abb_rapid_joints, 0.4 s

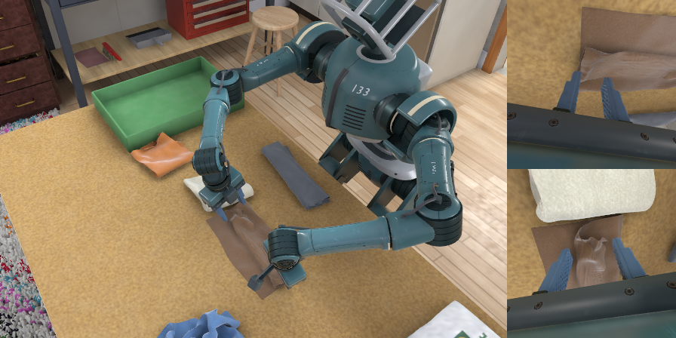R joints 85 2 -88 59 -81 98 137, 478 24 42, -29 0 -96, -94 -19 28, 57. L joints 101 51 -113 84 -60 81 25, 469 265 45, -24 -27 -93, 0 -96 28, 30. Torso joints 278. Base. Camera 871 787 999, -37 -62 -69, -86 51 1
T_ROB_R: MoveAbsJ [84.9,1.5,-87.5,58.9,-81.4,98.4,137.1], vmax, fine, tool0;
T_ROB_R: g_MoveTo 57.0;
T_ROB_L: MoveAbsJ [100.8,50.5,-112.5,84.1,-60.3,81.4,25.0], vmax, fine, tool0;
T_ROB_L: g_MoveTo 29.6;
Set_torso [278.3];
Set_base [0.0,0.0,0.0];

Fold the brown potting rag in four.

T_ROB_R: MoveAbsJ [86.5,5.8,-89.4,72.6,-87.2,92.1,152.3], vmax, fine, tool0;
T_ROB_R: g_MoveTo 65.5;
T_ROB_L: MoveAbsJ [107.0,54.1,-114.2,98.9,-70.8,76.2,39.0], vmax, fine, tool0;
Set_base [0.0,0.1,0.0];
